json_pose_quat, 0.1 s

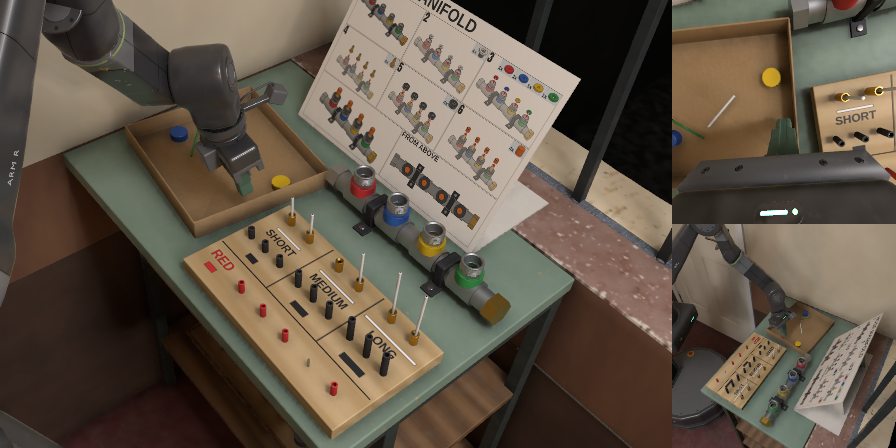R 642 39 51, 20 -11 -97, -48 -88 0, 0. Base. Camera -67 -443 855, 63 29 -72, 47 -88 7
{"arm": {"position": [0.642, 0.039, 0.051], "rotation": [0.030, 0.962, -0.246, 0.111], "gripper": 0.000}, "base": [0.000, 0.000, 0.000]}

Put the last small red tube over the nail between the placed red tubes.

{"arm": {"position": [0.640, 0.038, 0.034]}}
